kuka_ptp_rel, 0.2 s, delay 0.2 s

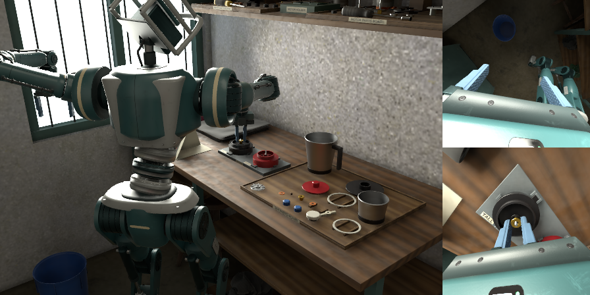R joints 83 19 -104 54 -85 72 15, 591 -159 72, 0 0 -100, 34 -94 0, 21. L joints 56 131 -56 129 111 -82 13, 196 476 285, -1 0 -100, 17 -99 0, 110. Torso joints 399. Base. Camera -1211 -536 779, 90 23 -38, 24 -97 -3

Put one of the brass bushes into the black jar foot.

R: PTP_REL {A1 -0.16, A2 -0.05, A3 -0.08, A4 -0.09, A5 -0.03, A6 -0.24, A7 8.33}
R: GRIP(0.0)
